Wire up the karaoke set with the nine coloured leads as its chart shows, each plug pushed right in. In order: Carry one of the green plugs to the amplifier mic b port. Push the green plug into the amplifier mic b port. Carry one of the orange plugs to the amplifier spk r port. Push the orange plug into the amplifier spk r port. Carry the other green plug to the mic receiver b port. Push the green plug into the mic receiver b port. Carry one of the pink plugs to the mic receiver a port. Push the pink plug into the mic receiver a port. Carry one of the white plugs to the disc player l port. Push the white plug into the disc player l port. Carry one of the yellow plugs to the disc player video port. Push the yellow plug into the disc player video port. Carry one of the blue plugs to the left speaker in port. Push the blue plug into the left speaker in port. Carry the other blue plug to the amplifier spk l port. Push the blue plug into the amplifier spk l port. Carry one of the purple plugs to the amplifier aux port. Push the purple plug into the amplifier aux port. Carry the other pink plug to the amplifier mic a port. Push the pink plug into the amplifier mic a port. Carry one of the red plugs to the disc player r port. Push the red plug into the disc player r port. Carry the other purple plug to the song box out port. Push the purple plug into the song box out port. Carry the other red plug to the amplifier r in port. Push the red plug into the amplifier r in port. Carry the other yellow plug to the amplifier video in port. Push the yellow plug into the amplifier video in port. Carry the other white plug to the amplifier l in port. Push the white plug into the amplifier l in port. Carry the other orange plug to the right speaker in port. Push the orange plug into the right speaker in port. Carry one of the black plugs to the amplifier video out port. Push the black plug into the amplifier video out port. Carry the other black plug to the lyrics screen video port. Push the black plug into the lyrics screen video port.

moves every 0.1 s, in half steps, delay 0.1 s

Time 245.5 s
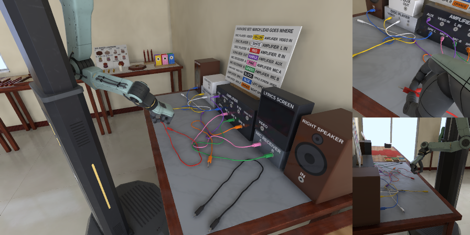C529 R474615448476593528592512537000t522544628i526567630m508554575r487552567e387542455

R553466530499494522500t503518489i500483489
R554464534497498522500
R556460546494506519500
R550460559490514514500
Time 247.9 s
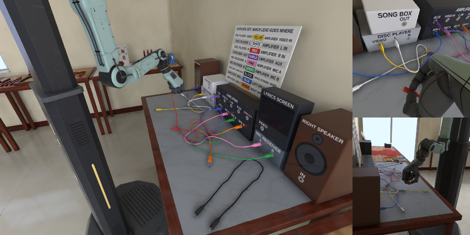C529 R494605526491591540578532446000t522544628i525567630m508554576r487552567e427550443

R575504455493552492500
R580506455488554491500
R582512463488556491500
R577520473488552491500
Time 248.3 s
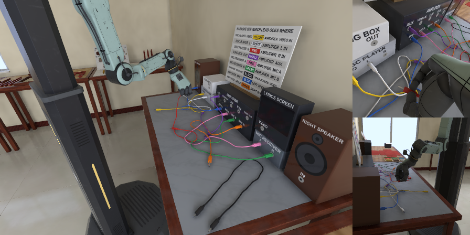C529 R511607517511593536552525419000t522544628i525567630m508554576r487552567e434549451

R565528481489540493500
R552534490490528497500
R539536495493518498500
R530534500497510499500
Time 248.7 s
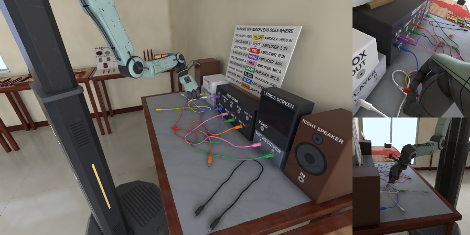C529 R526613512524594523525517405000t522544628i525567630m508554576r487552567e445545462

R522530501499506498500
R513522502
R506510500500500500500
Rt503517491i504484490
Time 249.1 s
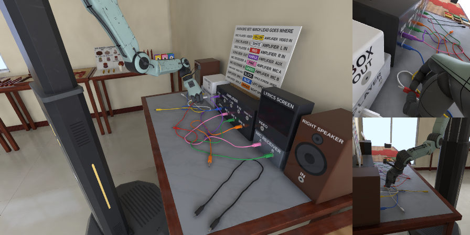C529 R532620512527594520520515403000t522544628i525567630m508554576r487552567e451542467

Rt502513493i503488493m500500499
R498500501t502509495i502492495r500501499
Rt501507496i501493496r500500499
hold
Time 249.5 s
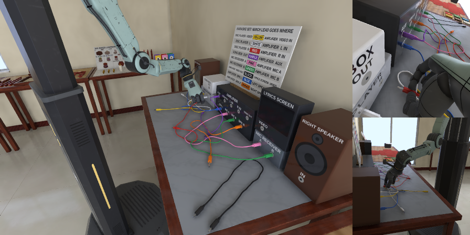C529 R532620512526594521520516403000t523543628i528567630m508554575r487552567e451542467

Rm500500501r500499501
hold
R505500502
R515504505499502503500
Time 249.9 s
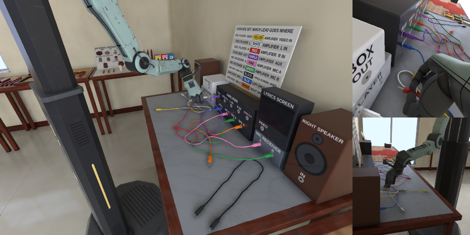C529 R532620512526594521520515403000t522543628i525567630m508554575r487552567e451542467

R524506508498502507500
R526508508498502507500t502509496i501492496
R524506508499502504500t502511495i501490495
R524502507t503513493i502488493
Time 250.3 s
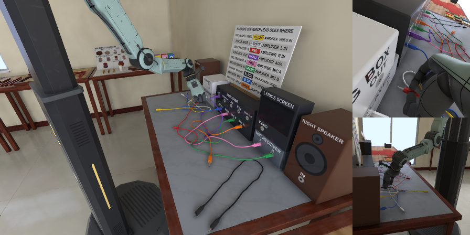C529 R536621513523595519518515403000t522543628i525567630m508554576r487552567e457538472

R521498505501500502500
R514498504t502509496i502492496m500500499r500501499
R510498503t501508497i501493496
R509500501
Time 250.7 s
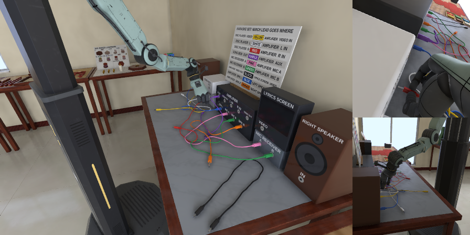C529 R540622515522596519518516403000t523543628i525567630m508554575r487552567e461535475

R507500502499500498500m500500501r500499501
R508498504501500496500
R508498504501502496500
R510498503501502496500t502510495i501491495
